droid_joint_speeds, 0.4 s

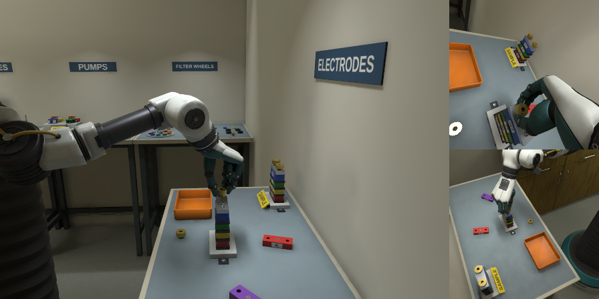R joints 20 50 86 55 -70 -12, 504 -512 142, -1 -1 -100, 99 14 -1, 18, tips 14 29 124, 24 62 125, 7 62 125, -10 41 57, -22 41 51. Torso joints 441. Base. Camera 110 -1108 432, 54 80 -26, 83 -56 0

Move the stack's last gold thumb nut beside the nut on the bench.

[0.77, -0.19, -0.96, 0.42, -0.80, -1.89, 0.97, 0.004, 0.000, 0.002, 0.000, 0.000, 0.000, 0.000, 0.000, 0.000, 0.001, 0.005, -0.002, 0.000, 0.000, 0.000, 0.000, 0.000, 0.000, 0.000]
